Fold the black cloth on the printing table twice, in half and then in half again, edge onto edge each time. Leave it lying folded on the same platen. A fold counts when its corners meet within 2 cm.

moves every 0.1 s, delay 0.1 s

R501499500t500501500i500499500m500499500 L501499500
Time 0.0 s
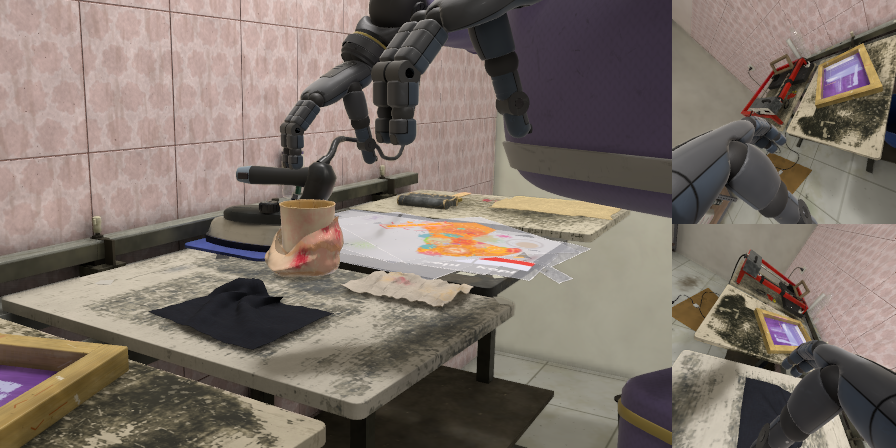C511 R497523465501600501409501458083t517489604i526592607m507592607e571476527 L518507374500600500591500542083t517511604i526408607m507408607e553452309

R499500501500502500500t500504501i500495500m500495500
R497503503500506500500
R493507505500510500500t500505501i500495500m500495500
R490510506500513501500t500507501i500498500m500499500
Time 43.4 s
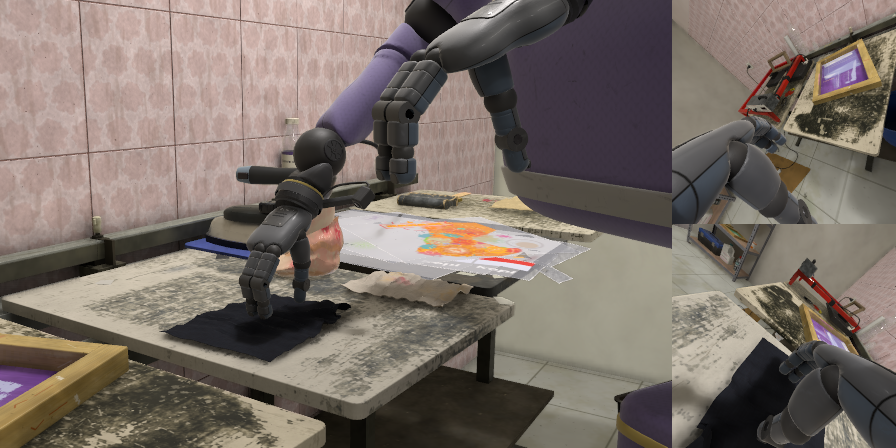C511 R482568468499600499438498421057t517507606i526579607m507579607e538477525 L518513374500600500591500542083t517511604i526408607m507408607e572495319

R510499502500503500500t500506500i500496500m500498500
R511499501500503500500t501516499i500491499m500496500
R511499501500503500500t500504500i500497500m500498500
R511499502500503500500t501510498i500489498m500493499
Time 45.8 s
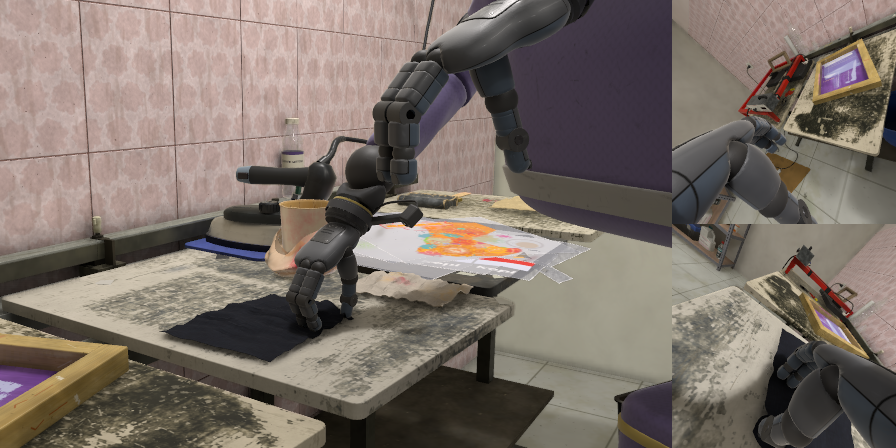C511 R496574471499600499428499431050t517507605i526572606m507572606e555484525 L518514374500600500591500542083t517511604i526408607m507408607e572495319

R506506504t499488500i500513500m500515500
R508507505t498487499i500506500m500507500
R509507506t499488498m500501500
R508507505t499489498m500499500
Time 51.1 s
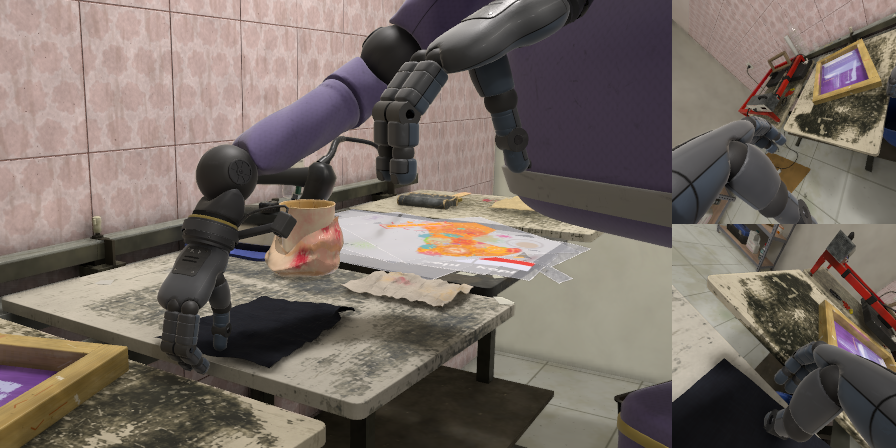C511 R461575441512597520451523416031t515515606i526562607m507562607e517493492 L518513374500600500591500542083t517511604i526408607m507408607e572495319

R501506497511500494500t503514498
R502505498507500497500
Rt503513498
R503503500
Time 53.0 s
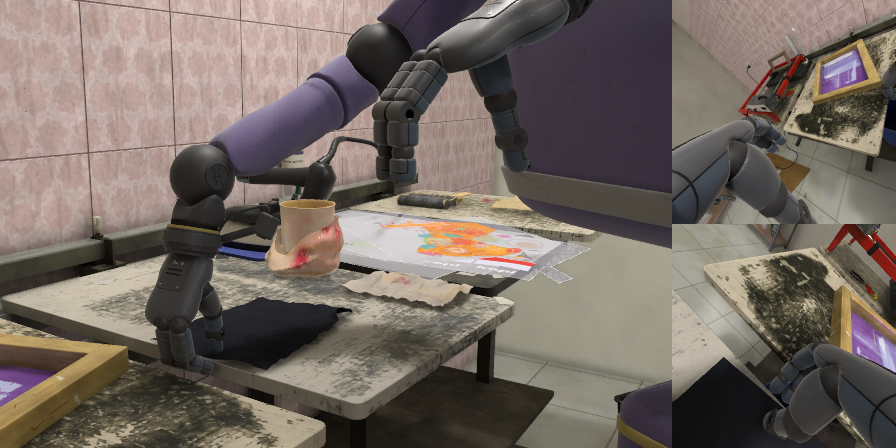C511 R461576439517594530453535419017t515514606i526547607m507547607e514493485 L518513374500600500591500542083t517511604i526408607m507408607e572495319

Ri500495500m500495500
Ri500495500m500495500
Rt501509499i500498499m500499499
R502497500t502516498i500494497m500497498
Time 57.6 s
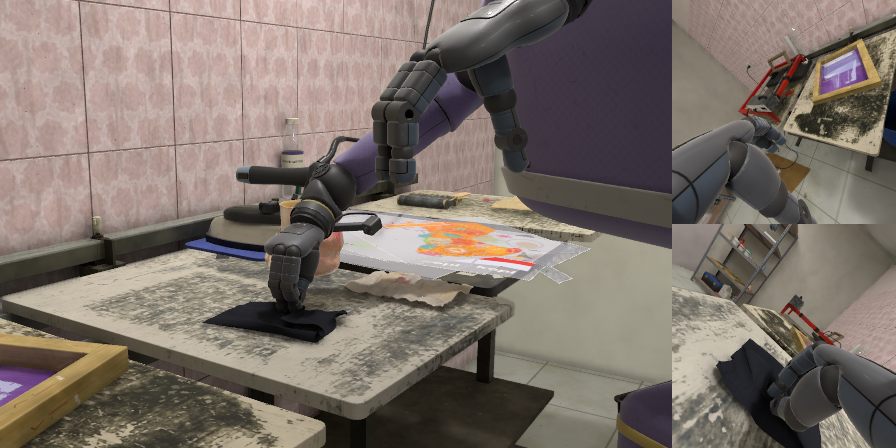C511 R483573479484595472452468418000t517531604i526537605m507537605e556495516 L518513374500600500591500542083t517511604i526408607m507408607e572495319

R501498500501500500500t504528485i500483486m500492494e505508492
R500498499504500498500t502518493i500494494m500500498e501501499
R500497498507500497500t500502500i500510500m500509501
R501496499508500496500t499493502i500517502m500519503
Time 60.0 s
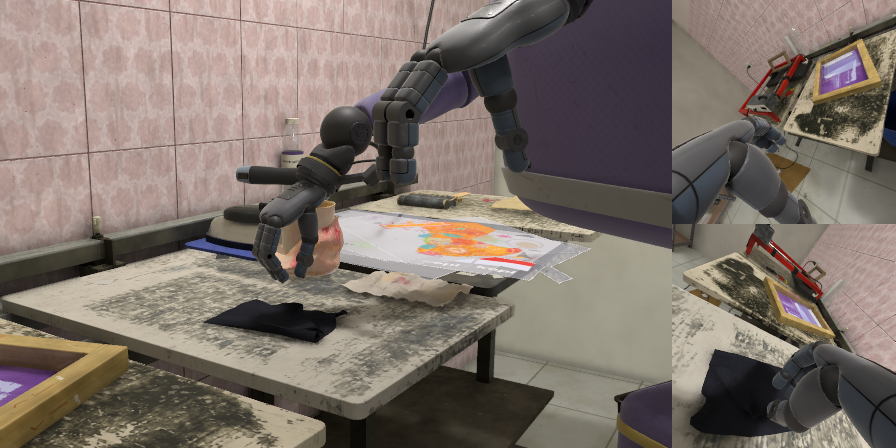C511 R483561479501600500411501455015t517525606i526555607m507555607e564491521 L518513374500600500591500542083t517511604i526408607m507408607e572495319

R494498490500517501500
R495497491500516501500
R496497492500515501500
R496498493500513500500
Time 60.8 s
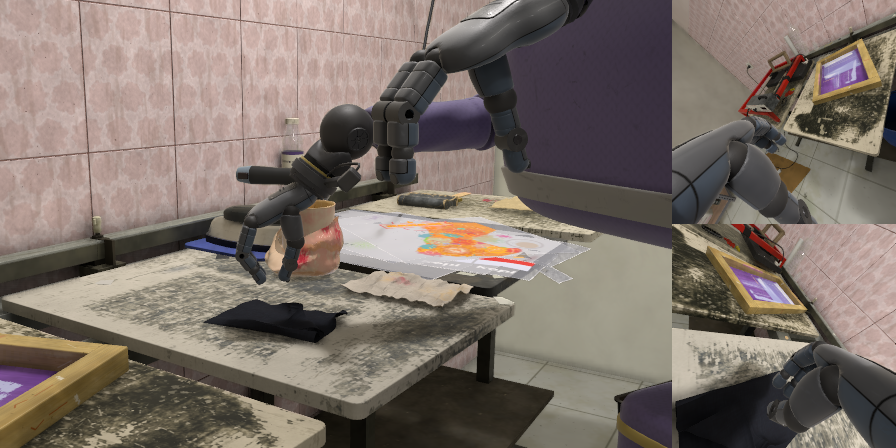C511 R478561472501600501400501493015t517525606i526555607m507555607e571506500 L518513374500600500591500542083t517511604i526408607m507408607e572495319

R501499499
hold
hold
R500505499500499499500t500503499i500498499m500499499
R499512498500498498500t501513496i500492497m500495498
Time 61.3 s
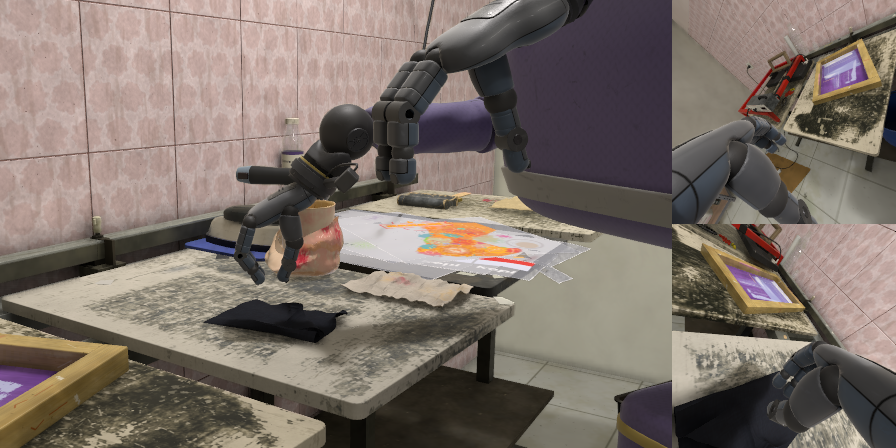C511 R478561472501600501400501494015t517525606i526555607m507555607e570507500 L518513374500600500591500542083t517511604i526408607m507408607e572495319

R498516497500498497500t500506499i500496499m500498500
R499519498500498496500t501514495i500490496m500496498
R500519498t499495501i500502501m500503501
R500517499500499499500t500504499i500495499m500499500
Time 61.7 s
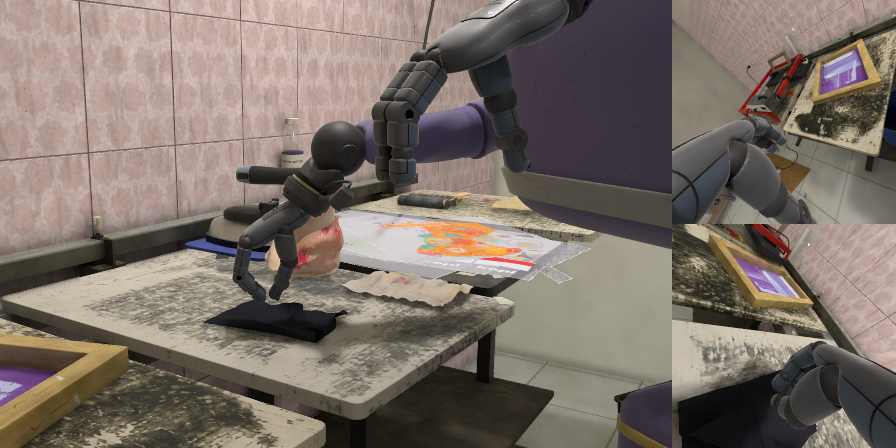C511 R477569471506600501401506491000t518536603i526549604m507549604e566508498 L518514374500600500591500542083t517511604i526408607m507408607e572495319

R501513499t499491503i500504502m500504502
R500508499t500503499i500497499m500499500
Rt500494502i500502501m500502501
Ri500502502m500502502
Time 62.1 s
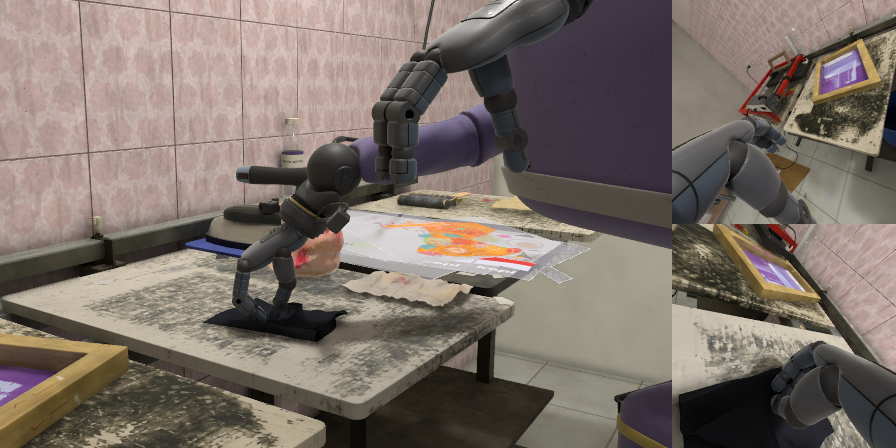C511 R477574471506600501401506490001t517533604i526549605m507549605e565508497 L518513374500600500591500542083t517511604i526408607m507408607e572495319

R502501500i500503502m500503502
Ri500504502m500504502
hold
R502503500i500505502m500505502
R502505500t500498501i500506503m500506503
hold
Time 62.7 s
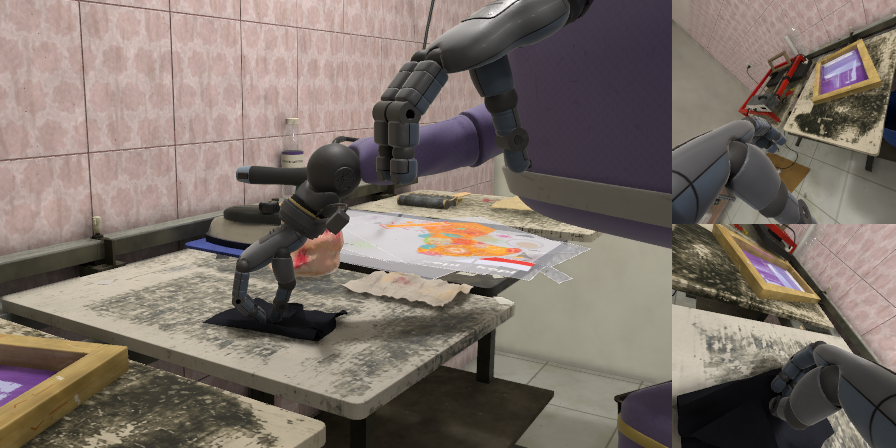C511 R477574471506600501401506490004t517529605i526549605m507549605e565508497 L518513374500600500591500542083t517511604i526408607m507408607e572495319

Rt499497501i500507503m500507503
hold
Ri500508503m500508503
Rt500493500i500513503m500513503
R504505500t500479499i500527501m500527501
R505504500t500463497i500542498m500539499
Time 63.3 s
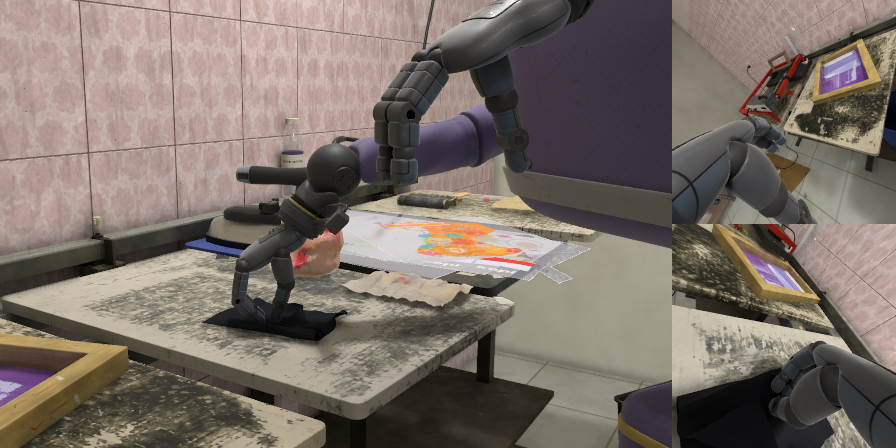C511 R477574471505600501401506490009t517527606i526551606m507551606e565508497 L518513374500600500591500542083t517511604i526408607m507408607e572495319

R506504501t501459496i500556492m500552494
R506505502501500500500t500475497i500550487m500548488
R505504502t500492499i500536486m500534487
R504501501i500517491m500516492
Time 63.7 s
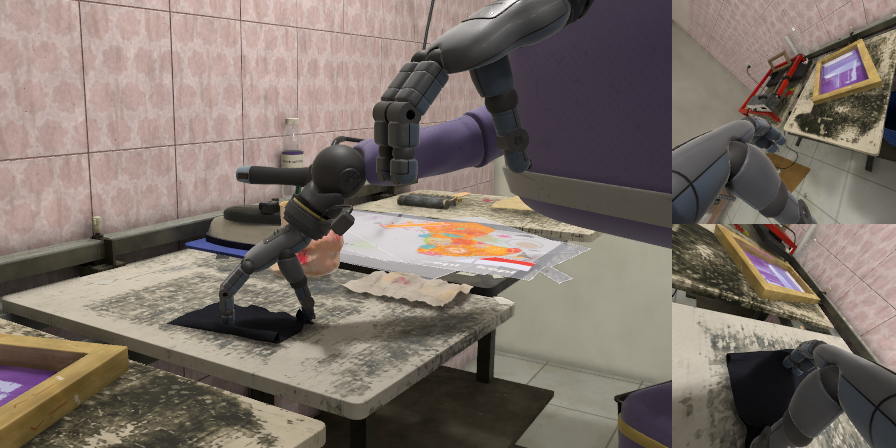C511 R478575471505600501401505490083t517487603i526608599m507608599e567509497 L518514374500600500591500542083t517511604i526408607m507408607e572495319

R505498500i500489507m500491506
R505498500i500478512m500478512
R504498500i500478511m500478511
R505500500500500500500i500484506m500484506
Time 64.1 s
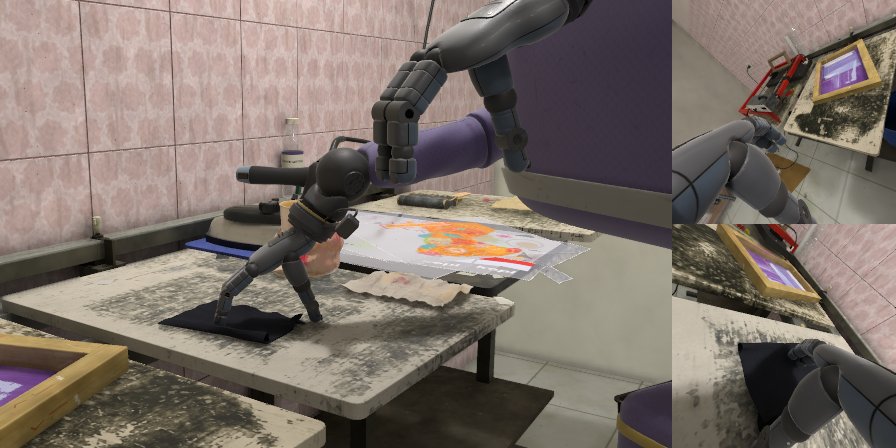C511 R479575471504600501401505490083t517489604i526604603m507604603e568508497 L518513374500600500591500542083t517511604i526408607m507408607e572495319

R507502500i500488503m500488503
R507502501500500499500i500489503m500489503
R507503501i500491502m500491502
R507503501500500499500i500493502m500493502
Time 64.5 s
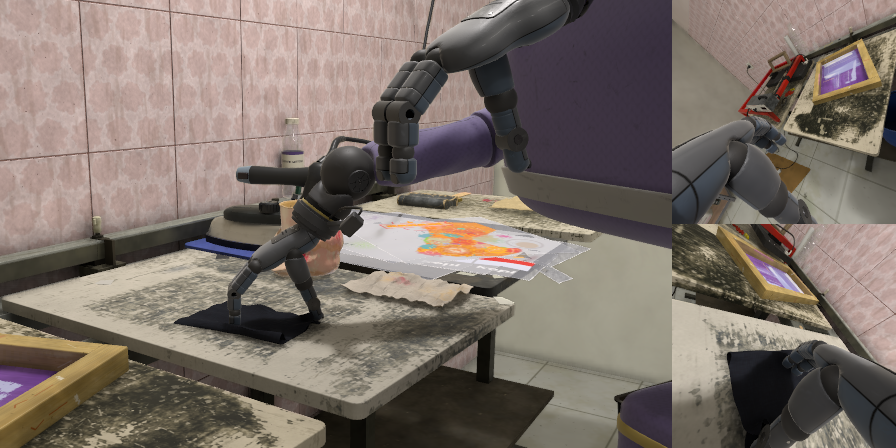C511 R480574471503600501401503490083t517489604i526592606m507592606e570508497 L518513374500600500591500542083t517511604i526408607m507408607e572495319

R508503501i500494501
R508503501
R507503501i500496501
R507503500
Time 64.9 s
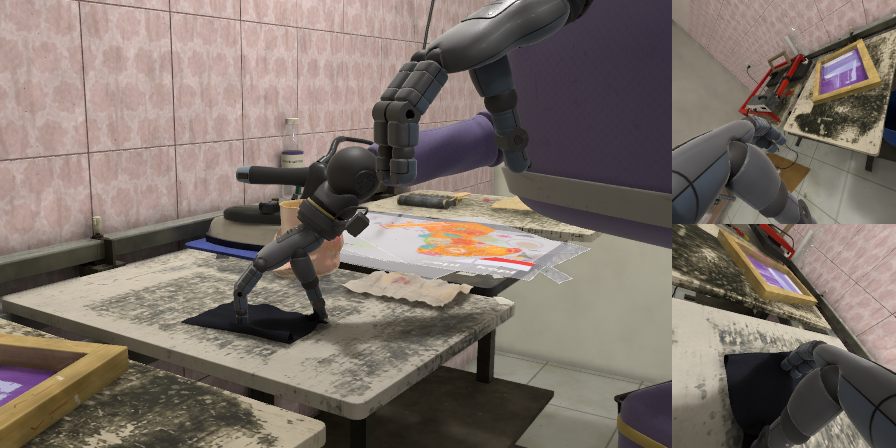C511 R482574471502600501401502490083t517489604i526590607m507590607e571508498 L518513374500600500591500542083t517511604i526408607m507408607e572495319

R507503500i500497501m500497501
R507503501500500499500
R507503501i500498501m500498501
R507503501
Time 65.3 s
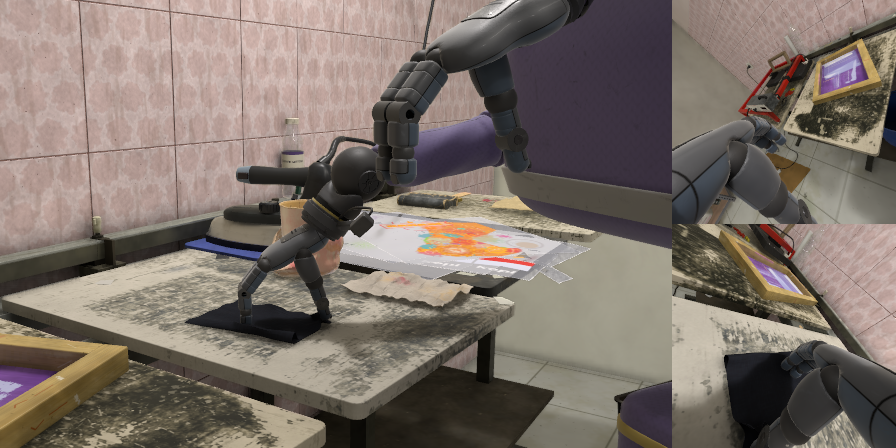C511 R483574472501600500401501490083t517489604i526590607m507590607e573508498 L518514374500600500591500542083t517511604i526408607m507408607e572495319

R507503501i500498500m500498500
R507503501
R507503501
R507503501
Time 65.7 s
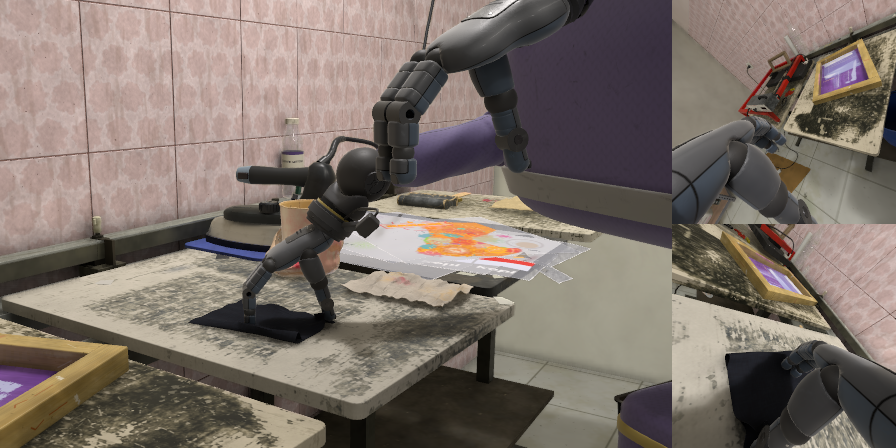C511 R484574472501600500401501490083t517489604i526592606m507592606e574507498 L518513374500600500591500542083t517511604i526408607m507408607e572495319

R507503500500500499500
R507502500
R507502501
R506502501
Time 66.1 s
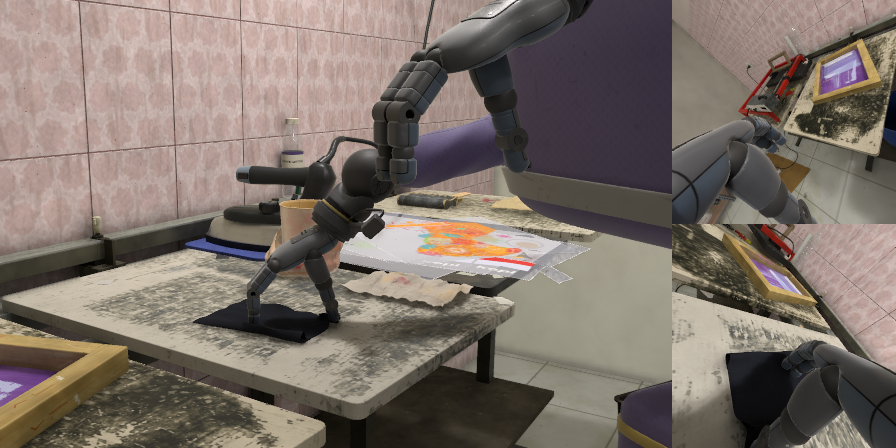C511 R486574472500600500401500489083t517489604i526591606m507591606e576507498 L518513374500600500591500542083t517511604i526408607m507408607e572495319

R505497500m500498501
R504491500i500498501
R502481500
R501475500i500502500m500502500
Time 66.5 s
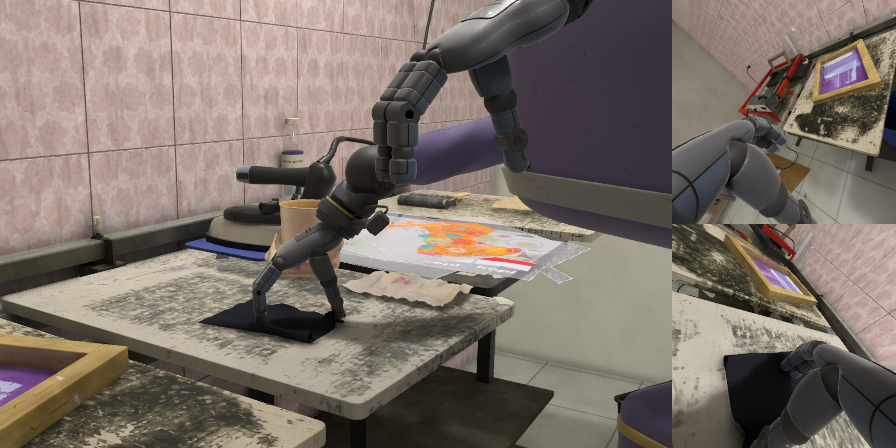C511 R487572472502600500401502490083t517489604i526590607m507590607e577506499 L518514374500600500591500542083t517511604i526408607m507408607e572495319

R502483500
R501493500i500502499m500502499
hold
hold
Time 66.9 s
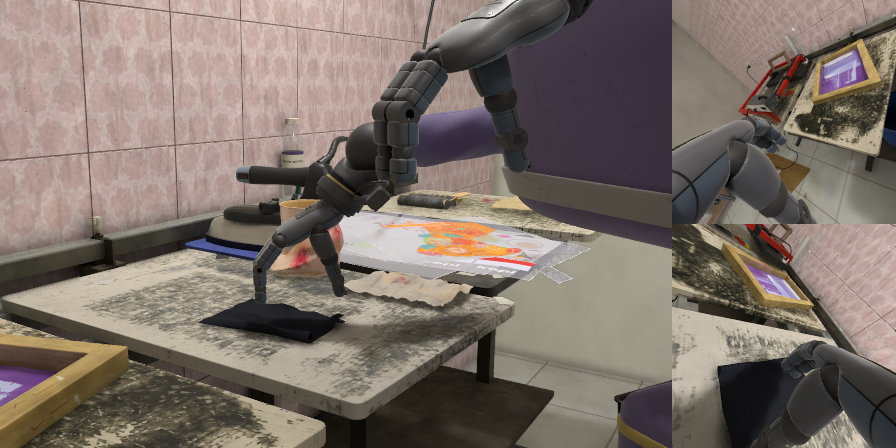C511 R487566472502600500401502490083t517489604i526592607m507592607e577505501 L518513374500600500591500542083t517511604i526408607m507408607e572495319

hold
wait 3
R498499500500506501500
R494500501500511502500
R492500502500514501500
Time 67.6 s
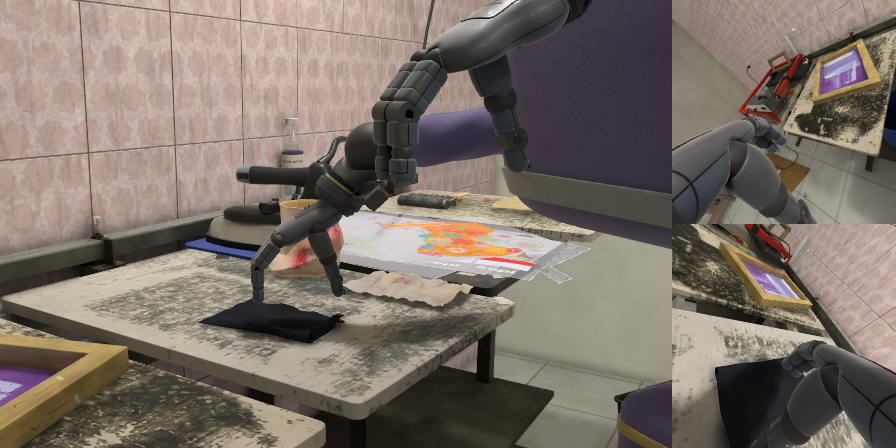C511 R486567472501600500400501496083t517489604i526592606m507592606e578507496 L518513374500600500591500542083t517511604i526408607m507408607e572495319

R491500502501515501500
R491500502500516502500e496509479
R492500501500516502500e493506487
R492502502500515501500e491505490
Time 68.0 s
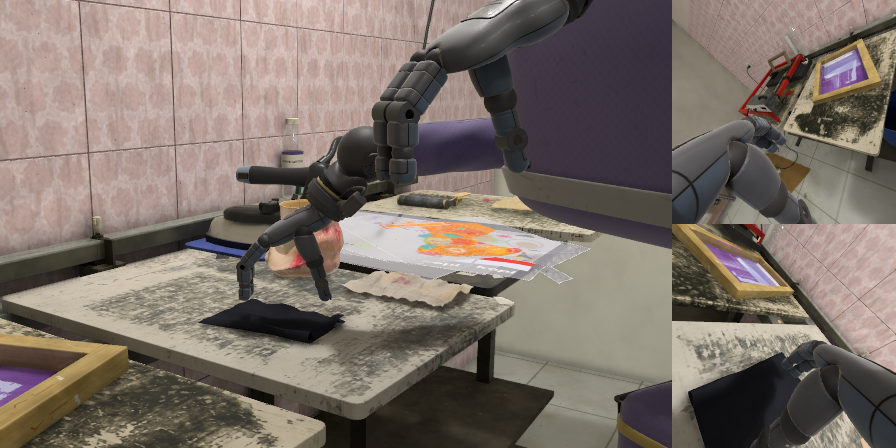C511 R482567473499600500402499519083t517489604i526592606m507592606e577511488 L518514374500600500591500542083t517511604i526408607m507408607e572495319

R492505501500513501500e489504492
R495511501500508501500e490501500
R499516501e491499506
R501514500e494499504
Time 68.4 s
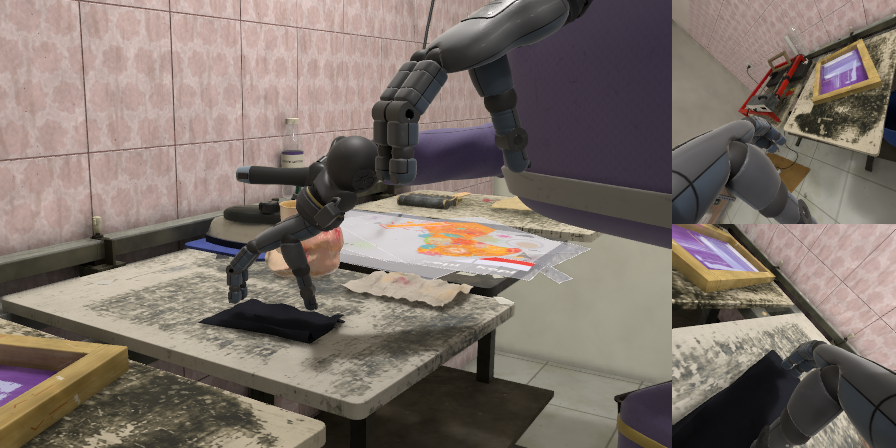C511 R479571474498600501406498534083t517489604i526592606m507592606e572512487 L518513374500600500591500542083t517511604i526408607m507408607e572495319

R501510500e496501499
R501505500e498501498
Re499501499
hold
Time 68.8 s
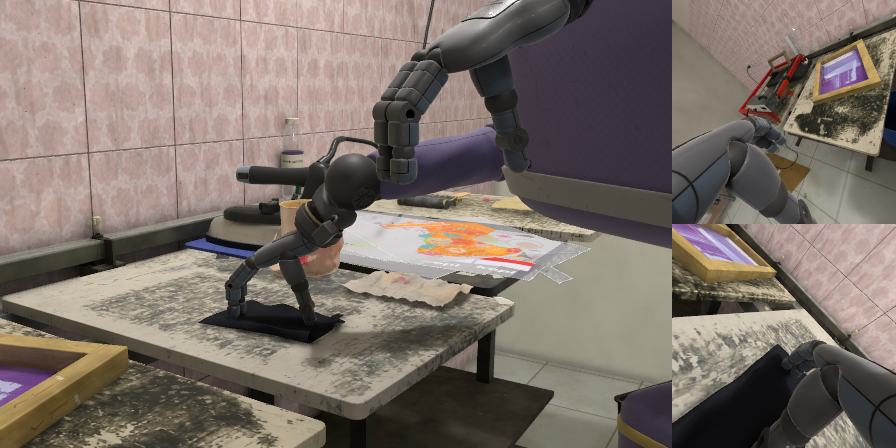C511 R479575474498600501406498534083t516488604i526592606m507592606e571512487 L518513374500600500591500542083t517511604i526408607m507408607e572495319

hold
Rt501502501
hold
R503503500501498500500
R502504499501494500500t502502501
R502504498501489500500
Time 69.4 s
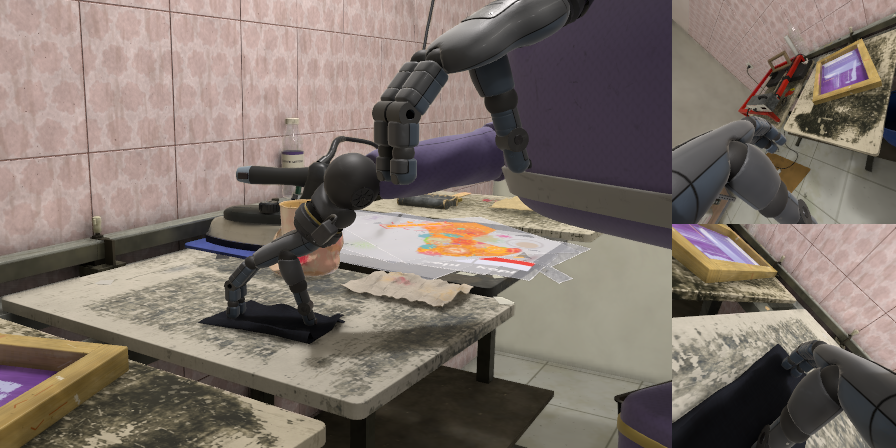C511 R478575474498600501405498532083t516488604i526592606m507592606e571512489 L518513374500600500591500542083t517511604i526408607m507408607e572495319

R502504497500485500500t501503501
R502504497500484500500t500504501
R501504497500483501500
R501504497500482501500m500500501
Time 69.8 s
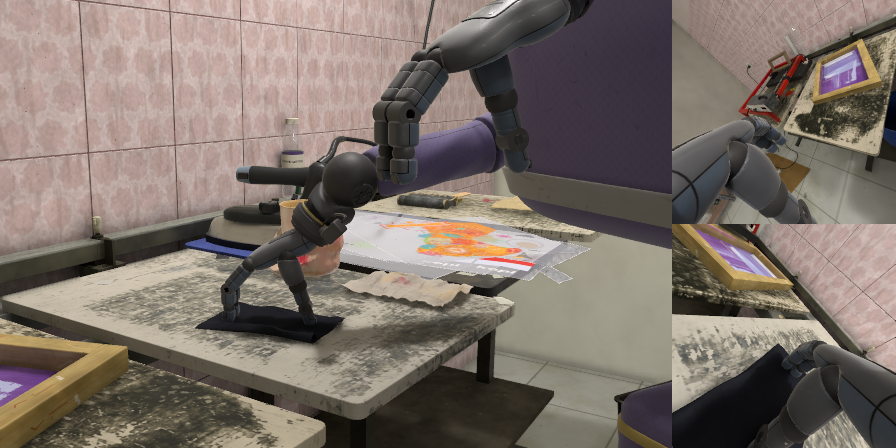C511 R478575472498600500401498511083t520487603i526592606m507592606e567508498 L518513374500600500591500542083t517511604i526408607m507408607e572495319

R501504497501482500500t497506502i500500501
R501504497501483500500t496506502
R501505497500483500500t495507502
R501505498500482500500t494507501i500499500
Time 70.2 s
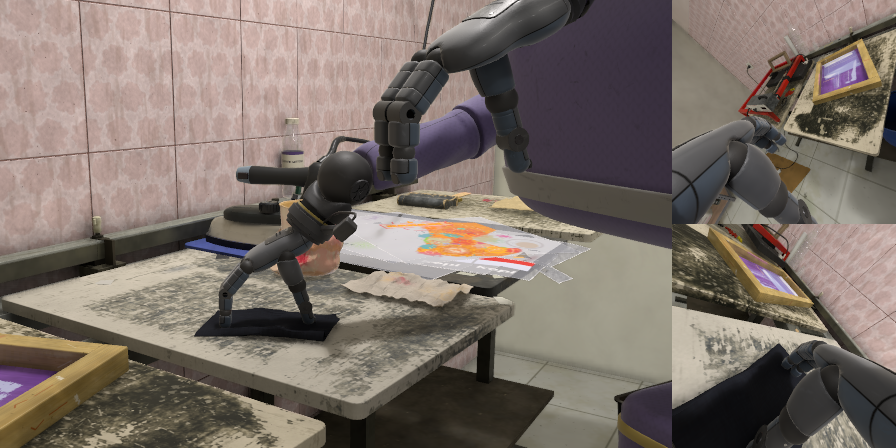C511 R476575470498600500401498486083t520487604i526593607m507593607e561502507 L518513374500600500591500542083t517511604i526408607m507408607e572495319

R501505498501482500500m500499500
R501505498501482500500t494507501
R502505497500482500500m500499500
R502506497500483500500i500499500
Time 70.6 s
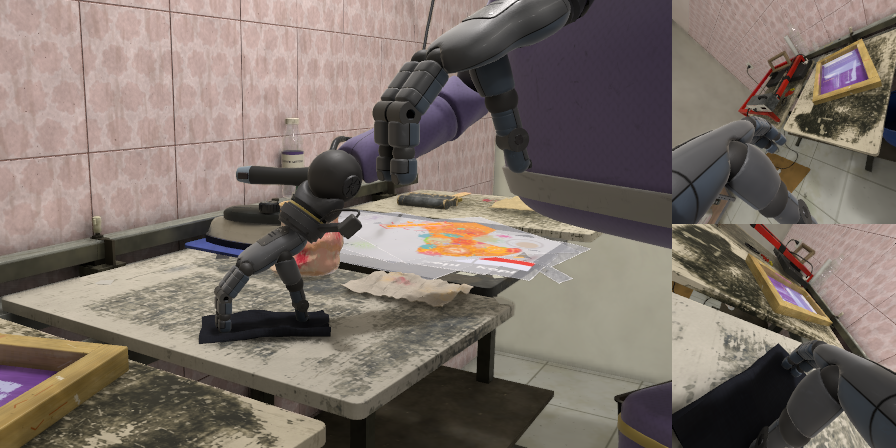C511 R475574469498600500408498461083t517490604i526592607m507592607e550494515 L518513374500600500591500542083t517511604i526408607m507408607e572495319

R502506497500483500500m500499500
R502506497500482500500t496505500i500499500
R502506498500482500500
R502506499500484500500
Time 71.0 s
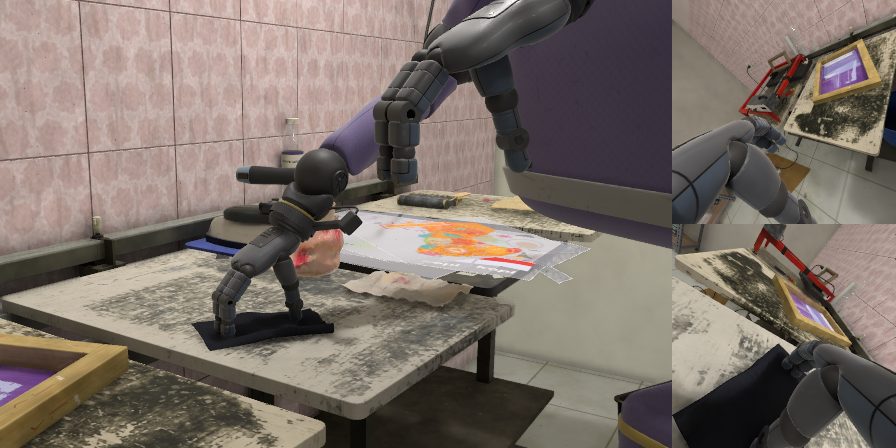C511 R475574467498600499420498440083t517491604i526592606m507592606e537485519 L518513374500600500591500542083t517511604i526408607m507408607e572495319

R502506500500487500500
R504507499499489500500t496503500
R505507497499490500500e475486493
R504507501501492500500e481490493
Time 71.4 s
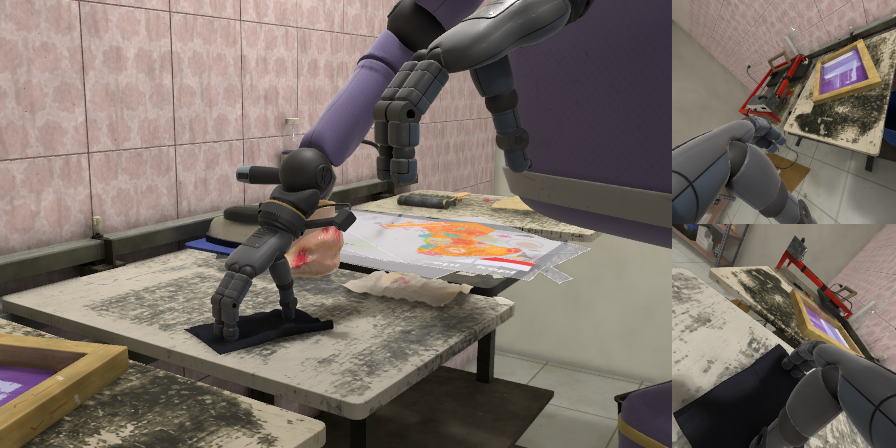C511 R474574466499600498432498427083t519491604i526592606m507592606e525477518 L518513374500600500591500542083t517511604i526408607m507408607e572495319

R503507502502492501500e492499495
R504507500501491501500t493504500e503508497
R505507498500491500500i500499501m500499501e509513497
R505507497500490500500t493504500e510515496
